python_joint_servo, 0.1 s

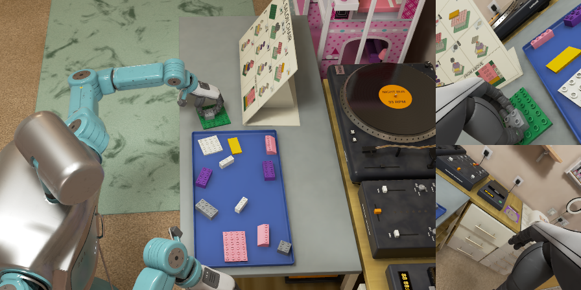R joints 119 37 -73 112 -106 99 -109, 532 -131 250, 0 0 -100, 100 0 0, 96, tips 15 -12 123, 21 106 124, 4 106 125. L joints -39 57 63 109 63 -64 20, 370 618 29, 1 -1 -100, -88 -47 -1, 26, tips 15 -27 124, 21 -67 125, 5 -68 125. Torso joints 180. Base. Camera 614 -685 1500, -10 62 -78, 98 18 2
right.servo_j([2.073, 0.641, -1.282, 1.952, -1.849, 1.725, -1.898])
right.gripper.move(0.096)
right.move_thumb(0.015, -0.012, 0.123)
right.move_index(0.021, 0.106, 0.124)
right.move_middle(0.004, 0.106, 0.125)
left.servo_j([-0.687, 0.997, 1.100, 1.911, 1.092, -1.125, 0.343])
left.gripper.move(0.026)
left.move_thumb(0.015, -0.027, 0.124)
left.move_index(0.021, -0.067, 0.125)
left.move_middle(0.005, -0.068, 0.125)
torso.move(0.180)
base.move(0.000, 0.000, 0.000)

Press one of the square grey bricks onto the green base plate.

left.servo_j([-0.687, 0.996, 1.100, 1.911, 1.092, -1.124, 0.342])
left.gripper.move(0.028)
left.move_thumb(0.015, -0.026, 0.124)
left.move_index(0.021, -0.069, 0.125)
left.move_middle(0.005, -0.070, 0.125)
